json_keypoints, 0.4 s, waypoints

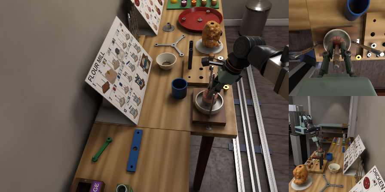R 593 -226 116, 32 19 -93, 51 -86 0, 21. Camera 377 333 779, 48 -44 -76, -76 -64 -11
{"arm": {"points": [554.4, -248.3, 227.1, 582.2, -208.2, 115.5, 603.2, -243.9, 115.6]}}

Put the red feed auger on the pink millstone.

{"arm": {"points": [554.5, -248.3, 226.3, 572.5, -191.8, 114.6, 612.9, -260.3, 114.9]}}
